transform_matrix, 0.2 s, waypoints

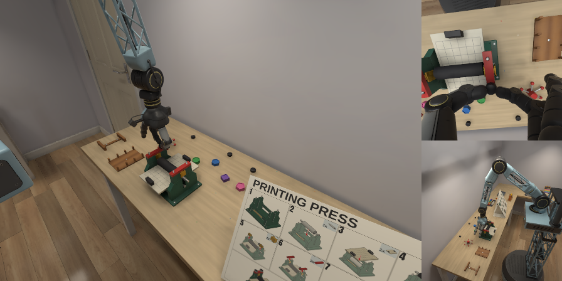R 596 79 142, 0 0 -100, 29 96 0, 16, tips 0 -22 158, 30 112 167, 0 17 160, -30 117 164. Base. Camera 148 -519 640, 66 50 -56, 58 -81 -3
matrix: -0.957 0.291 0.000 0.596 0.291 0.957 -0.004 0.079 -0.002 -0.004 -1.000 0.142; gripper: 0.016; thumb: 0.000 -0.022 0.158; index: 0.030 0.112 0.167; middle: 0.000 0.017 0.160; ring: -0.030 0.117 0.164
base: 0.000 0.000 0.000

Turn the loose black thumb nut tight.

matrix: -0.929 0.369 0.000 0.596 0.369 0.929 -0.005 0.078 -0.002 -0.004 -1.000 0.142; gripper: 0.001; thumb: 0.000 -0.014 0.154; index: 0.030 0.109 0.169; middle: 0.000 0.004 0.154; ring: -0.030 0.111 0.168
